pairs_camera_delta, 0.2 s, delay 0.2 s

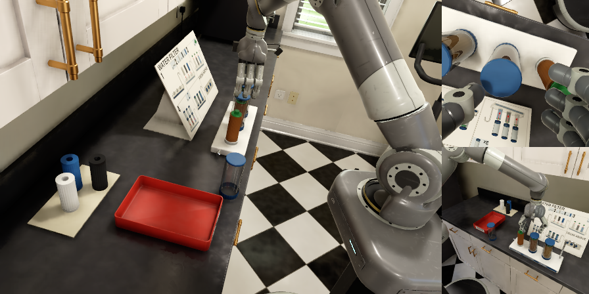R 84 -216 1150, -14 79 59, 3 60 -80, 70, tips 0 -48 176, 30 45 178, 0 45 178, -30 44 178. Camera 1640, 14 -79 -60

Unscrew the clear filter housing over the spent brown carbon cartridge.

position x=+1 y=-14 z=+15 rotation rx=-0.3 ry=+5.2 rz=+3.9 grip=-1 thumb thumb_x=+0 thumb_y=+0 thumb_z=+0 index index_x=+0 index_y=+0 index_z=+0 middle middle_x=+0 middle_y=+0 middle_z=+0 ring ring_x=+0 ring_y=+1 ring_z=+0
